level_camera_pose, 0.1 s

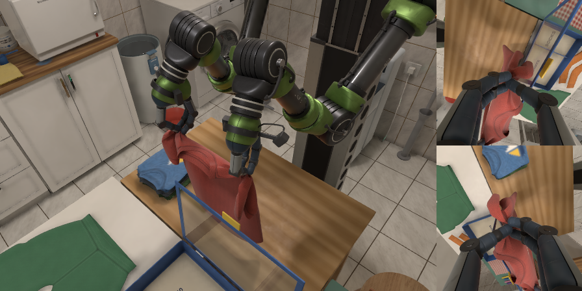R -126 518 597, 1 100 2, 85 -2 52, 0, tips 0 -4 140, 12 6 144, -12 7 144. L 27 517 451, 1 100 1, -48 1 -88, 0, tips 0 3 141, 12 -5 144, -12 -8 145. Base. Camera 909, -4 70 71, 100 5 0
R468630399501600502585498552000t500500500i500500500m500500500 L507629363501600501452501412000t500500500i500500500m500500500 B500500500

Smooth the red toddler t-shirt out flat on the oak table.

R468628399501600502585498552000t500518490i500484492m500483491 L507628363501600501452501412000t500481489i500517491m500520490
